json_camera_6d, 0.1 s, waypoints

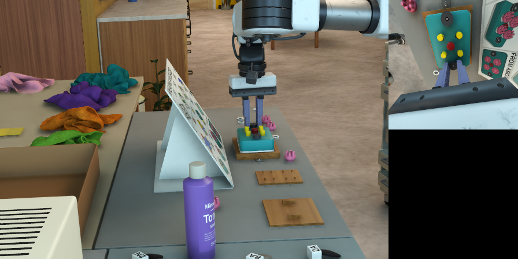R 148 -18 1553, 4 96 28, -99 8 -11, 19. Base. Camera 497, -4 -96 -29
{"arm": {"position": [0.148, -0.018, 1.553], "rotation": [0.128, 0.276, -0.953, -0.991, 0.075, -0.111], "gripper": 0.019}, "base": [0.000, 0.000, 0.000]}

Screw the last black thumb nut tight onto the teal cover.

{"arm": {"position": [0.148, -0.019, 1.553], "rotation": [0.669, 0.182, -0.721, -0.742, 0.221, -0.633], "gripper": 0.026}, "base": [0.000, 0.001, 0.000]}
